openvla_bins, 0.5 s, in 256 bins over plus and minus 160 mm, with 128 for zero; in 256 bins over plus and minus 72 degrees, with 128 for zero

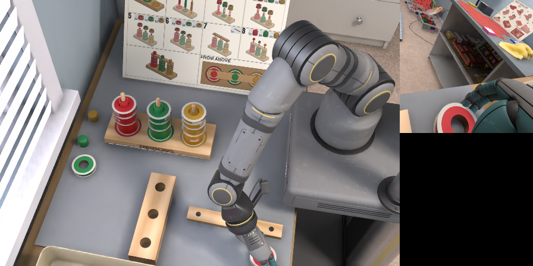R 139 272 1105, 17 48 86, 40 76 -51, 51, tips 12 7 105, 20 70 105, 5 70 105. Base. Camera 1848, 2 -56 -83

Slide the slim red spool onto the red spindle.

97 71 103 128 143 151 114 128 128 128 128 128 128 128 128 128 128 128 128
